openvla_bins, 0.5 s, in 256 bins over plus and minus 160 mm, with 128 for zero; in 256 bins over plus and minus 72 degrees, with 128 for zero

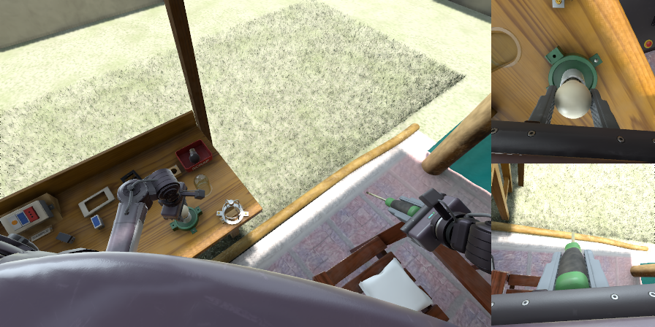R 379 106 559, -6 -13 99, 68 -73 -5, 29. L -220 167 790, 0 54 84, -9 84 -54, 44. Base. Head 11 57. Camera 841, 0 -54 -84

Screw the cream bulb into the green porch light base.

128 128 128 128 128 128 0 128 129 129 128 144 153 91 128 128 128 128 128
